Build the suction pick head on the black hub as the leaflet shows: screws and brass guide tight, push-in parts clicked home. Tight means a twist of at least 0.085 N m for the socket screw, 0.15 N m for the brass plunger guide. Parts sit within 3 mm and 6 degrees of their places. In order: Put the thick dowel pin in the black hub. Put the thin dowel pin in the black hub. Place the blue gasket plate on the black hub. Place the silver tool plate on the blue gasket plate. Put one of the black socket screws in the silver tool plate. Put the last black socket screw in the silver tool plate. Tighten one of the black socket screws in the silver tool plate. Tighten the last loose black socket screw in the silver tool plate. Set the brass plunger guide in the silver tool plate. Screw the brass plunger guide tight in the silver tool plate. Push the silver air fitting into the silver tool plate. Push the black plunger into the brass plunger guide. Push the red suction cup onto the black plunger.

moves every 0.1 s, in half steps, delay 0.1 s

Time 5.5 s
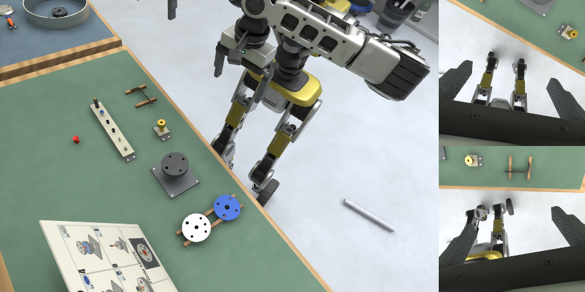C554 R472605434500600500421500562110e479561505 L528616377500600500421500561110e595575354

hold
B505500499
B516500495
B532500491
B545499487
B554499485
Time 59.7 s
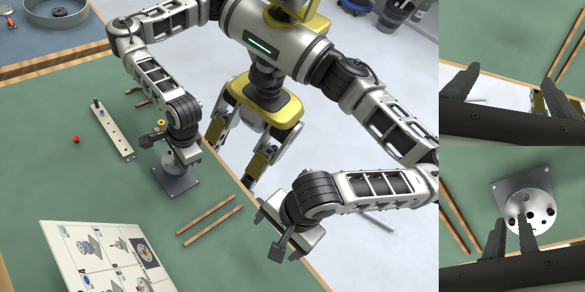C554 R498665348500600500430500572018e457612408 L552648297500600500433500574090e621601315

R500498500501392502500
R500500500501392502500
R500500500500400500500
R500500500500438500500
R500500500500478500500
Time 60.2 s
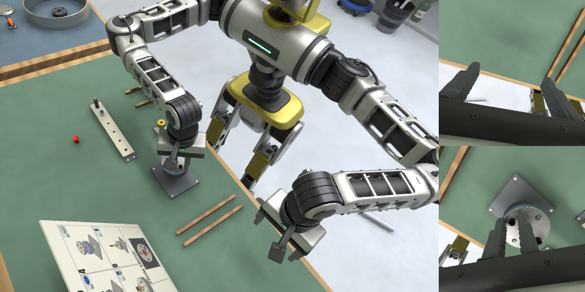C554 R497665348500600500401500484018e457611408 L552648297500600500433500574090e621601315

hold
R500500500500500500500
R500500500500500500482
hold
hold
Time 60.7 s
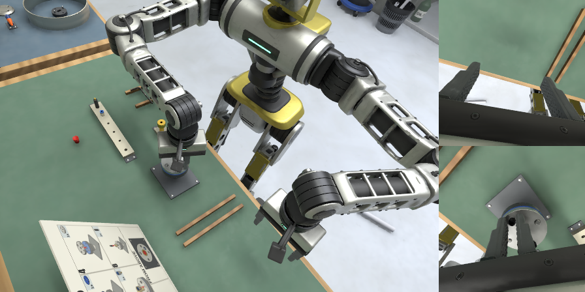C554 R498665348500600500402500482009e457611408 L552648297500600500433500574090e621601315

hold
R500500500500508500500
R500500500500544500500
R500500500500584500500
R500500500500602500500
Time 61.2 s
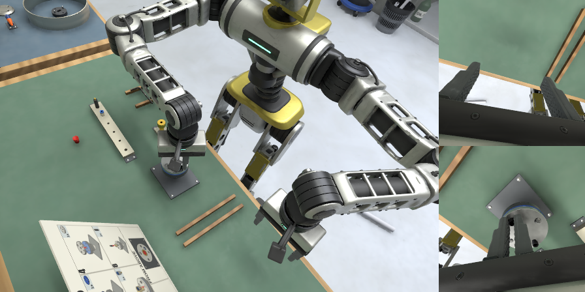C554 R497665348500600500401500514009e457611408 L552648297500600500433500574090e621601315

R500500500500606500500
R500500500500608500500
R500500500500608500500
R500500500499606498500e502512499
R500500500499606498500
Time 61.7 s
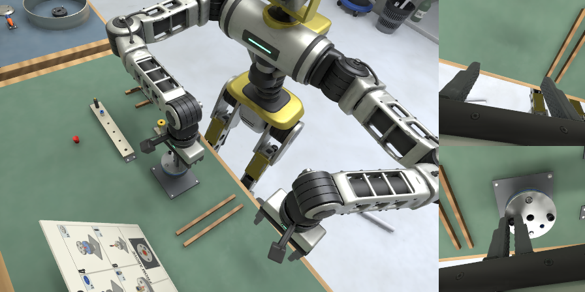C554 R497665348500600500449500586009e457613408 L552648297500600500433500574090e621601315

R500500500500608500500
R502500499500608500500
R502500499500606500500
R502500499499606498500
R502500499499606498500
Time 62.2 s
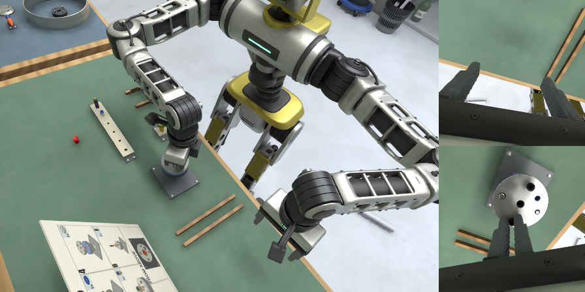C554 R497665348500600501544500590009e458614408 L552648297500600500433500574090e621601315

R502500499500606500500
R502500499500608500500
R500500497500608500500
R500500497497606500500
R500500497497606500500
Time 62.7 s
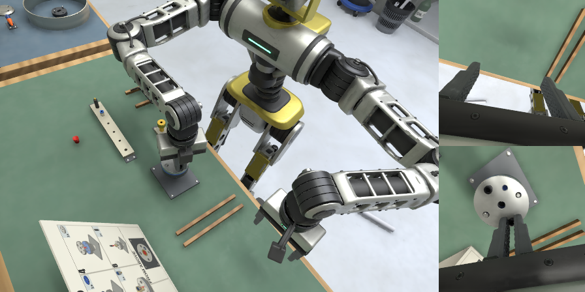C554 R498665348500600501599500512009e458616408 L552648297500600500433500574090e621601315

R499500498500608500500
R499500498500608500500
R499500498500606500500
R499500498500606500500
R499500498498608501500e503516500
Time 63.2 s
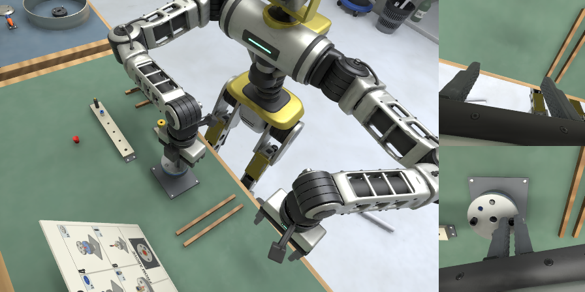C554 R498665348500600501564500423009e458618408 L552648297500600500433500574090e621601315

R499500498498608501500
R499500498500606500500
R499500498499606498500
R499500498500608500500
R499500498500600500500
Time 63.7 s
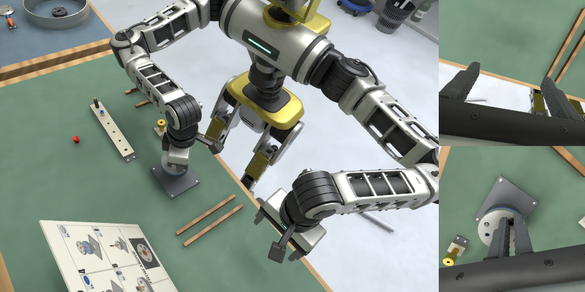C554 R498665348500600500470500404009e459621408 L552648297500600500433500574090e621601315

R499500498500562500500
R499500498500522500500
R500500500498504501500
hold
hold
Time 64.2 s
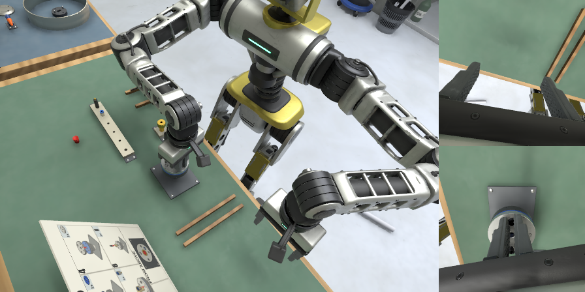C554 R498665348500600500437500423009e459622408 L552648297500600500433500574090e621601315

R499500498500500500514
R499500498500500500509
hold
hold
R501500502500492500500
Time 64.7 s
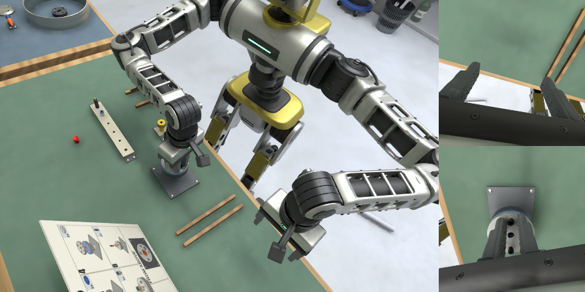C554 R497665348500600500437500423018e459622408 L552648297500600500433500574090e621601315

R501500502500454500500
R500502500500416500500
R500500500500398500500
R500500500500394500500
R500500500500392500500
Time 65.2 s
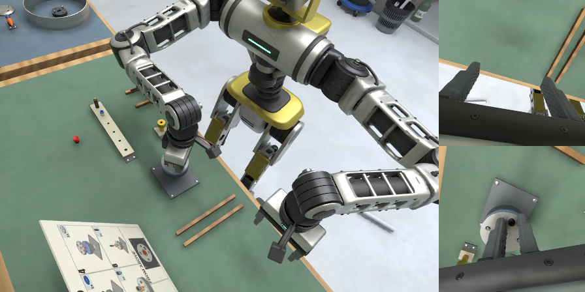C554 R498665348500600500493500400018e458620408 L552648297500600500433500574090e621601315

R500500500500394500500
R499500498500394500500
R500500500498392501500
R500500500500392500500
R500500500501394502500
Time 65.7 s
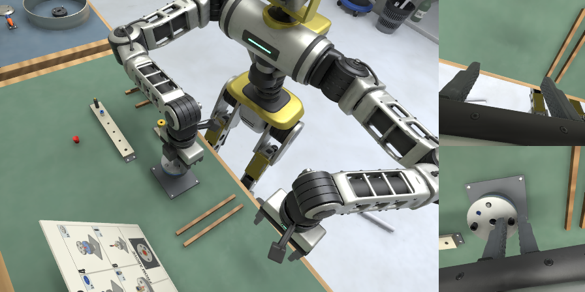C554 R498665348500600500580500440018e458617408 L552648297500600500433500574090e621601315

R500500500500394500500
R500500500500392500500
R500500500500392500500
R500500500500394500500
R500500500500394500500
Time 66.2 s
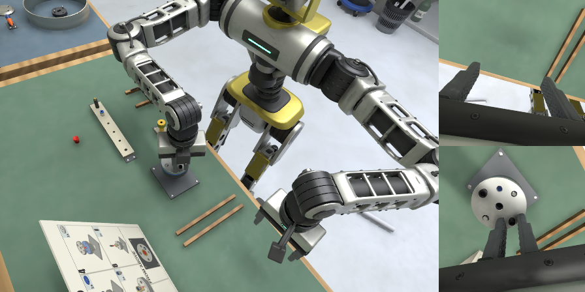C554 R498665348500600500594500535018e458615408 L552648297500600500433500574090e621601315

R500500500500394500500
R500500500500394500500
R500500500500392500500
R500500500500392500500
R500500500500394500500
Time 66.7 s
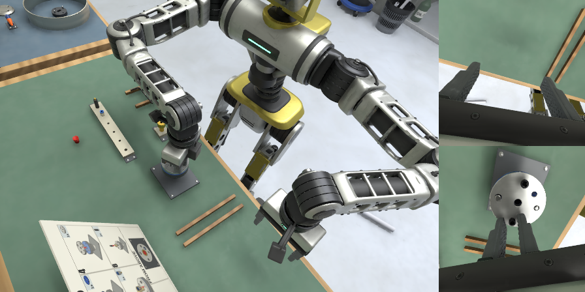C554 R498665348500600500522500598018e457613408 L552648297500600500433500574090e621601315

R500500500500394500500
R500500500500394500500
R500500500500392500500
R500498500500392500500
R500498500500394500500
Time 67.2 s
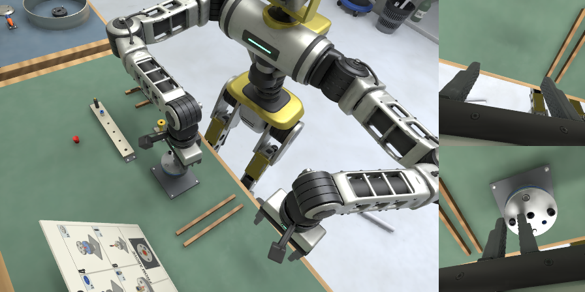C554 R498665348500600500430500571018e457612408 L552648297500600500433500574090e621601315

R500500500500394500500
R500502500500394500500
R500500500500400500500
R500500500501436502500
hold
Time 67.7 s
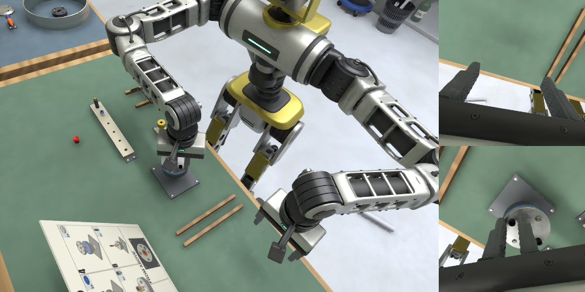C554 R498665348501600500401501486018e457611408 L552648297500600500433500574090e621601315

hold
hold
R500500500499500498482
hold
R500500500500500500500
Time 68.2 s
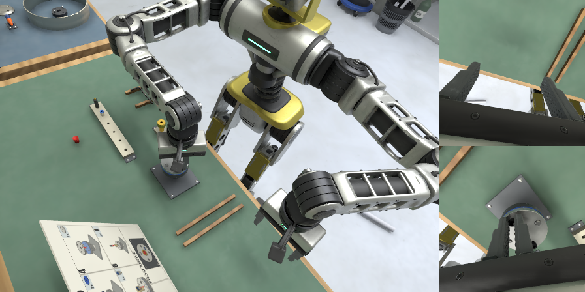C554 R498665348500600500402500482009e457611408 L552648297500600500433500574090e621601315

hold
R500500500500524500500
R500500500500566500500
R500500500500596500500
R500500500500606500500
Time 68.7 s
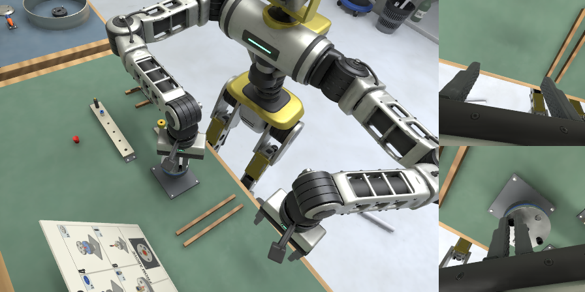C554 R497665348500600500403500524009e457611408 L552648297500600500433500574090e621601315

R500500500500608500500
R500500500500606500500
R500500500500606500500
R500500500500608500500e500512503
R502500499500608500500
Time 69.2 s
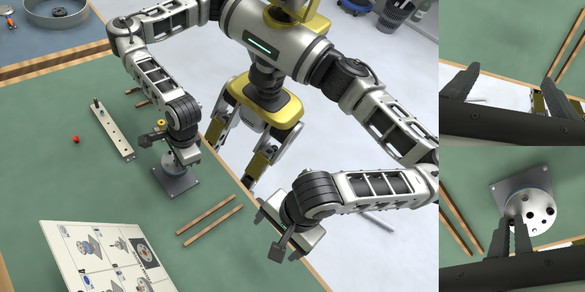C554 R497665348500600500467500594009e457613408 L552648297500600500433500574090e621601315

R502500499500606500500
R502500499499606498500
R502500499499606498500
R502500499500608500500
R502500499498608501500
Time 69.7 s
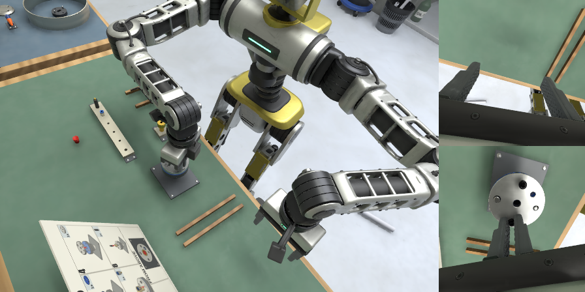C554 R497665348500600501569500572009e458614408 L552648297500600500433500574090e621600315

R502500499498606501500
R500500497499606498500
R500500497499608498500
R500500497499608498500
R500500497498606501500
